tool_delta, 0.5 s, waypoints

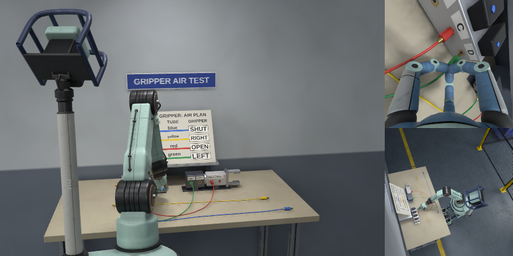R -178 753 1821, -8 73 68, 80 -35 48, 1, tips 0 -9 133, 6 3 131, -8 6 134. Base. Camera 804, 0 24 97, 100 0 0

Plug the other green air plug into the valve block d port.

R509505509500500500499t500505497i497498498m506495495 B500500500
